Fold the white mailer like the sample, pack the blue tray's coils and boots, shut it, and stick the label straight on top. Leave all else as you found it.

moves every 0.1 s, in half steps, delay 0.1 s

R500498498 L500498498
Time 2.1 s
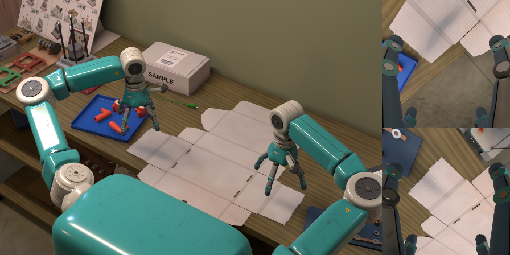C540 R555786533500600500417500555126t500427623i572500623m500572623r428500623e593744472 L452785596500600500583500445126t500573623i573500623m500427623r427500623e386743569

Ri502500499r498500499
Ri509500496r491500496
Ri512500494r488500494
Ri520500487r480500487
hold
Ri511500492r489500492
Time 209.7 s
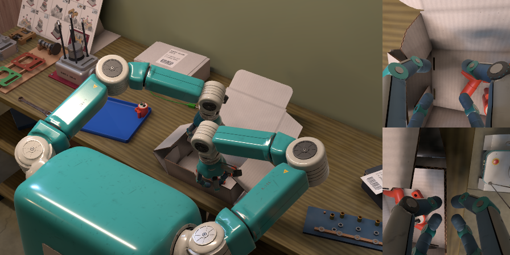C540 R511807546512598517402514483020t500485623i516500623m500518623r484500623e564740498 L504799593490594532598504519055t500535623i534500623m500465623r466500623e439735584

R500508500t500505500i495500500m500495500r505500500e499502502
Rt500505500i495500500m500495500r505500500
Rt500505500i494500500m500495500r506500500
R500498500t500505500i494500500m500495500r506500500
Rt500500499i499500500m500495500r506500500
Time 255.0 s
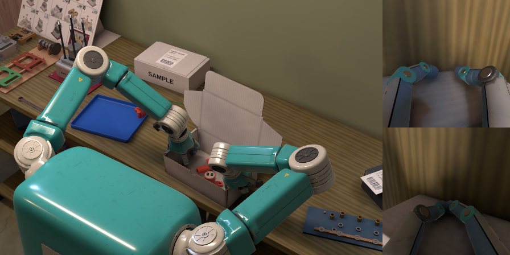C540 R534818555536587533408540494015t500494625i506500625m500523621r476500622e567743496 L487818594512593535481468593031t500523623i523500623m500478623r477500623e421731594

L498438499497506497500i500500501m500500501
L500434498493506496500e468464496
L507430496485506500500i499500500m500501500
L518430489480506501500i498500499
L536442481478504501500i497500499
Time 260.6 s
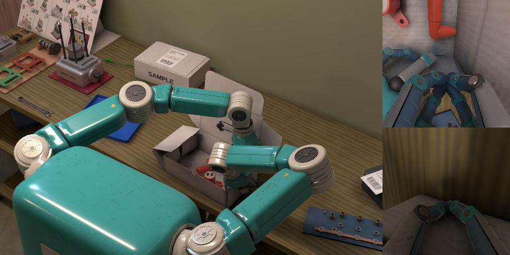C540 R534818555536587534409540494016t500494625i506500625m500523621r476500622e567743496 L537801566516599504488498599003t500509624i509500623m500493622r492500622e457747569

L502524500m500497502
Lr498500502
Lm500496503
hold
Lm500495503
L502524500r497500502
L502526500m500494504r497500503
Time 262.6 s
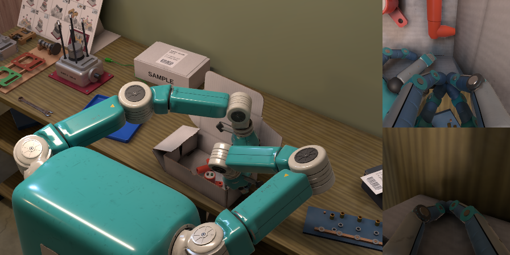C540 R534818555536587534408540494016t500494625i506500625m500523622r476500622e567743495 L537802566517598504487498599002t500509624i509500624m500494622r492500622e456747569

R500500502504504491500 L502526500r491500506
R500496500507502494500 L502524500m500485507
R500494500510500500500 Lr490500506
R500494500512498505500t500509496i487500497m500496499r501500500 Lm500484506
R502496500511494510500t500508496i488500497m500497499 Lr489500505
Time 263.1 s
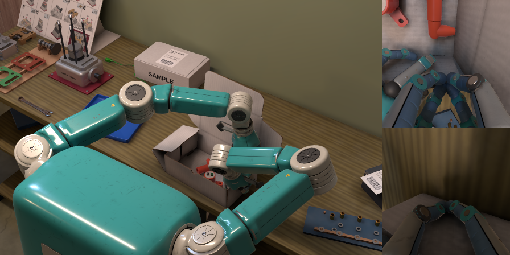C540 R534817555534586539408539495017t500494625i506500626m500524622r476500622e569743493 L537802566516599504487498599003t500509624i509500624m500493623r491500624e456747569

R502496500511492512500r499500500
R500496500511492512500i487500494r501500500 Lr494500502
R497496503511494510500t500509495i487500494m500497499 Lm500489504r498500501
R497500503508496506500t500510495m500496499 Lm500490504r501500500
R497504503 Lm500491503r502500499
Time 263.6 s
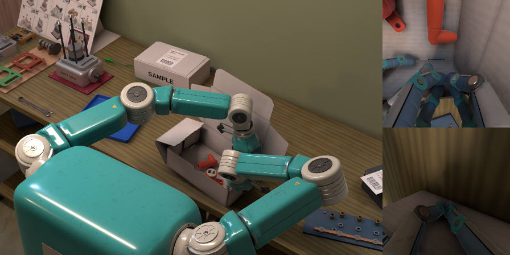C540 R535817555524585547405531493017t500493625i505500627m500524622r477500622e573744486 L537804567515599504488498599007t500509624i509500623m500488625r485500627e457748569

R497506503 Lm500492503r503500498
R497510503500498502500 L500506494m500493502r505500497
R497514503 L500508494r504500497
R497518503 L501510496m500493502r503500498
R497520503 L501512496
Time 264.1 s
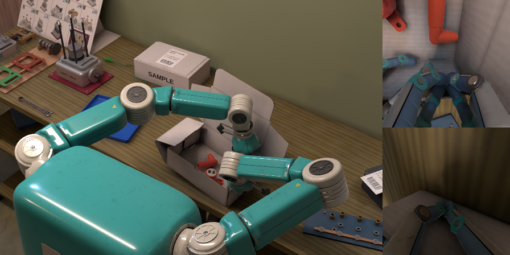C540 R535818555524585548405530494017t500493625i504500627m500523622r477500622e573745486 L537804566515599504488498599005t500509624i509500623m500490624r490500623e457748569

R497522503 L503512497
R497524503 L503514497m500493503
hold
L502514500
L502514500m500493502
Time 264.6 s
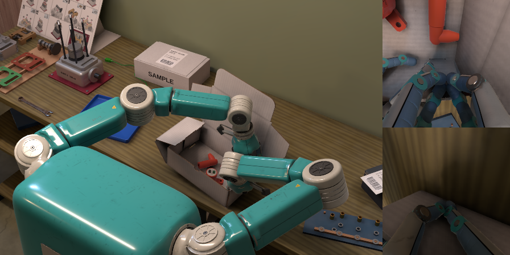C540 R535818555523585547405529494016t500493625i504500627m500523621r477500622e574745486 L537805566516599504488498599004t500509624i509500623m500491624r491500623e457749569

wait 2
L502510500
L500508500
L498502500m500492503
L494498501
L494492501
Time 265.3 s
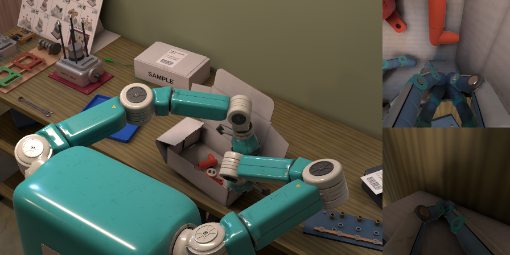C540 R535818555523585547405529494016t500493625i504500627m500523621r477500622e573745486 L536805567515599504488498599005t500509624i509500623m500491624r491500623e456749570

L495488503
R499520502500498498500 L497484503m500497501
R500520500499500496500 L499484502m500500499
R500520500499500494500 L500484502m500505498
R500518500499500494500 L500484502m500506498
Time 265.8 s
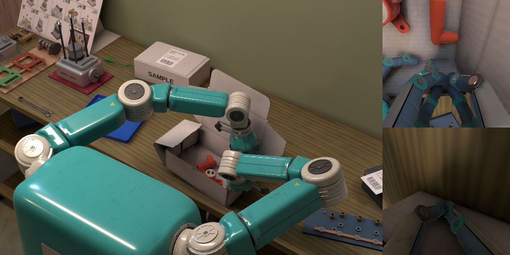C540 R534818555525586546405530494016t500493625i504500627m500523622r477500622e572745488 L535802567515599504488498599010t500509624i509500623m500486625r491500623e455747570

R500518500499502494500 L502488500
R500516500498502492500 L502492500
R502516500496502493500
R502516500497502495500
R502514500499502494500
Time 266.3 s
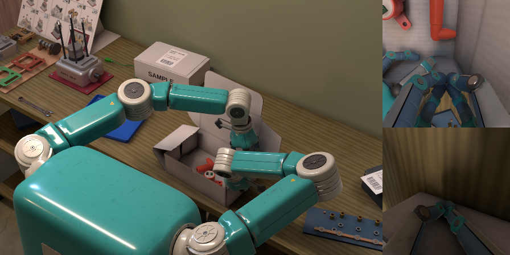C540 R534818555530586541406535496016t500493625i504500627m500523622r477500622e570744492 L535800567515599504488498599005t500509624i509500623m500491624r491500623e455746570

R502512500498502492500
R502512500496502493500
R502510500496504493500e488500517
R502510500496504493500e488500517
R502508500496504493500e489500515
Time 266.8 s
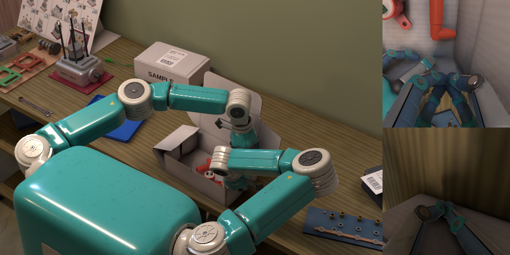C540 R534818555535586538408539497016t500493625i504500627m500523622r477500622e568743495 L536800567515599504488498599005t500509624i509500623m500491624r491500623e455746570

R502508500496504493500
hold
hold
hold
hold
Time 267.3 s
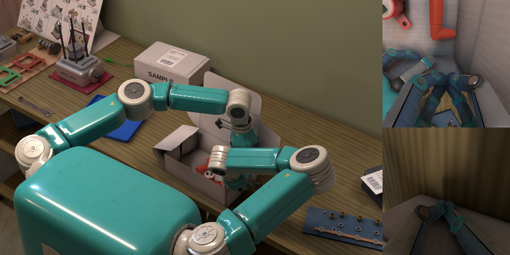C540 R534818555536586537408540497017t500493625i504500627m500523622r477500622e567743495 L536800567515599504488498599005t500509624i509500623m500491624r491500623e455746570

hold
Rt500509496i490500496m500499500r499500500
Rt500508496 L498498499
hold
Rt500507495i490500495
Ri490500495
Rt500506496
Rt500506496i491500496 Lt500501500i501500500m500499500r499500500
L490490502502500500500t500509500i510500500m500491500r491500500
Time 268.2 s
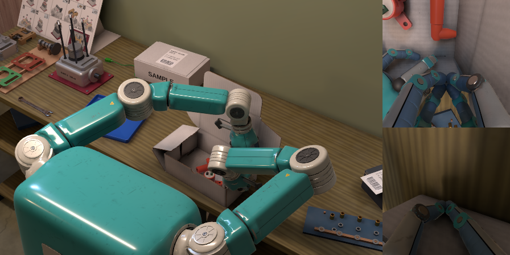C540 R534818555536586537408540497018t500493624i504500627m500524622r476500622e567743495 L535800567515599504488498599005t500509624i509500623m500491624r491500623e455746570

L478480503504500499500t500518500i518500500m500482500r482500500e482474519
Rt500505497 L455468511t500524500i525500500m500476500r476500500
Ri492500496 L435458518502500500500t500519500i520500500m500480500r480500500
L417456531r487500500
L411460539498500500500
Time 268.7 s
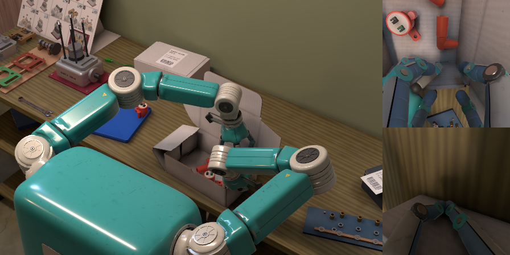C540 R534818555536586537408540497018t500493624i504500627m500524622r475500622e567743495 L524792570516599506488496599053t500535624i533500623m500468624r467500623e442737582

Rt500505497 L406464546494500501500e410474560
R500510500499504496500t500504497 L407468548492502502500e410478552
R500512500 L408472552490502502500i501500500m500499500e408488546
R500514500500502498500t500504497 L409480556490500500500
R500516500t500504497i493500497 L410486562490500500500
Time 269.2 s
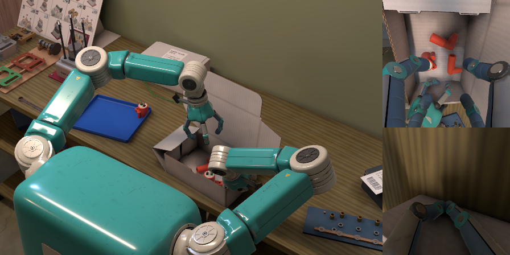C540 R534819555535586537408539497018t500492623i504500627m500524622r475500622e567743495 L499784582515599500488502599059t500537624i536500623m500464623r463500623e417733596

R500516500 L411492566489502499500
R500516500501502496500 L417494564489502497500e407514523
L421496561491500498500e413508514
L436496549493500498500e436508508
L457498534494500500500e458508504
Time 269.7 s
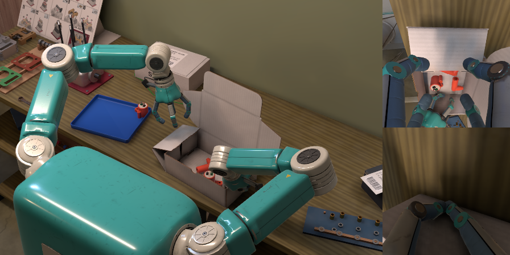C540 R534819555534586537408538497018t500492623i504500627m500523622r475500622e568743495 L476783599518598491489511599060t500537624i537500623m500463623r463500623e393736602

L478498520
Rt500503497 L492498508
Ri493500497
hold
Ri494500497
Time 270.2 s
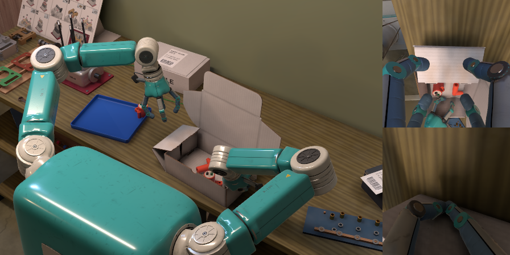C540 R534819555534586537408538497018t500492622i504500627m500523622r475500622e568743495 L472783602518598489489513598060t500537624i537500623m500463623r463500623e390737602

hold
hold
hold
hold
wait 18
L499504502494502493500
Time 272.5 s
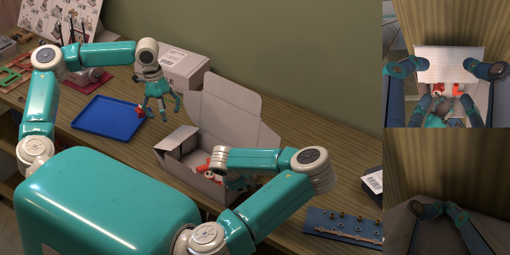C540 R534819555534586537408538497018t500492622i504500627m500523622r475500622e568743495 L472783602518598489489513598060t500537624i537500623m500463623r463500623e391737602

L498512507488502486500
L493520514483502480500
L494526518477502473500
L493532520471502468500
L493532520471502466500
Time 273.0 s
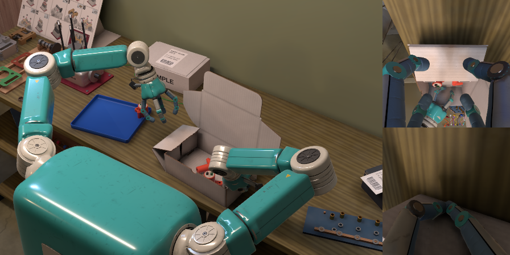C540 R534819555534586537408538497018t500492622i504500627m500523622r475500622e568743495 L471789605537588471496533594060t500537624i537500623m500463623r463500623e381747603

L493532520473502468500e461550501
L496532516474502469500e471546499
L497534511477502473500e482550501
L500536506482502478500
L502536501485500481500
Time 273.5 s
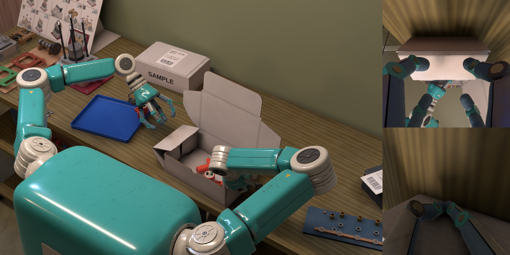C540 R534819555534586537408538497018t500492622i504500627m500523622r475500622e568743495 L470798607557567452509552585060t500537624i537500623m500463623r463500623e374760603

L504534499485500483500
L505532497486500485500
L508530492488500486500
L516520488491500490500
L520512483494500493500
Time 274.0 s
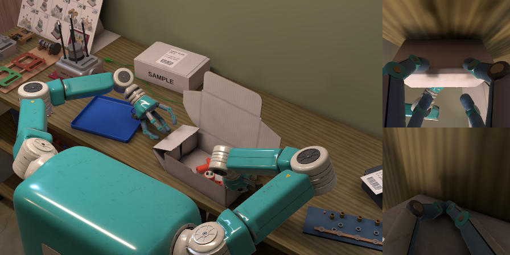C540 R534819555534586537408538497018t500492622i504500627m500523622r475500622e568743495 L473806605565553445517560578060t500537624i537500623m500463623r463500623e373771603

L524500482498500499500
L524490480503500503500
L526484479508500508500e516468506
L524482480512500514500e520460507
L526482479513500517500
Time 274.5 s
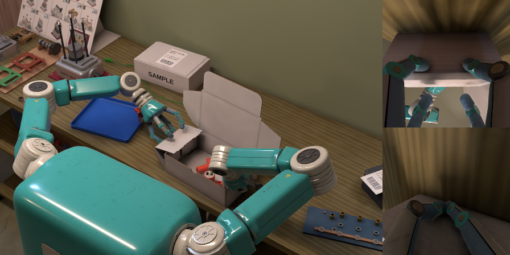C540 R534819555534586537408538497018t500492622i504500627m500523622r475500622e568743495 L479805601563556447515558580060t500537624i537500623m500463623r463500623e377769604

L527486477515500517500t500500499
L527494477514500515500
L526502479516500513500
L525510483520498514500
L521512486524498513500
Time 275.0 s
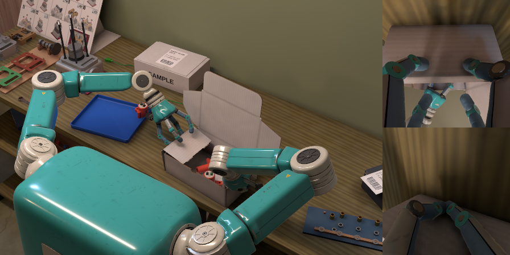C540 R534819555534586537408538497018t500492622i504500627m500523622r475500622e568743495 L486804595553574458506546589060t500537623i538500623m500463623r463500623e386759605

L516510490529498515500i499500500
L511508493535496518500
L511506495538494519500e539444492
L511508495538494519500i498500500
L510510498538492519500
